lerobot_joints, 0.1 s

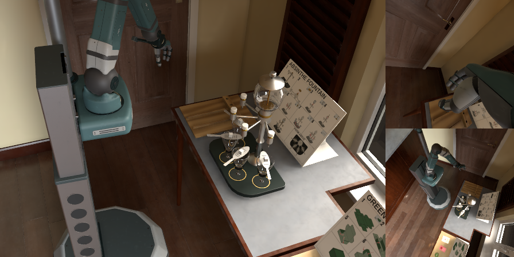R joints -48 19 134 -10 0, 353 348 304, 0 0 -100, 67 74 0, 37, tips 15 21 124, 21 73 125, 4 73 126. Torso joints 759. Base. Camera -12 -1271 1415, 23 70 -67, 96 -27 4
{"j1.pos": -47.9, "j2.pos": 18.9, "j3.pos": 134.0, "j4.pos": -10.1, "j5.pos": 0.2, "grip.pos": 39, "thumb_x.pos": 14.7, "thumb_y.pos": 20.8, "thumb_z.pos": 124.1, "index_x.pos": 20.6, "index_y.pos": 73.1, "index_z.pos": 124.9, "middle_x.pos": 3.7, "middle_y.pos": 73.0, "middle_z.pos": 125.6, "t1.pos": 758.6, "forward.pos": 0.0, "left.pos": 0.0, "turn_left.pos": 0.0}

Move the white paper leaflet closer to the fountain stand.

{"done": true}
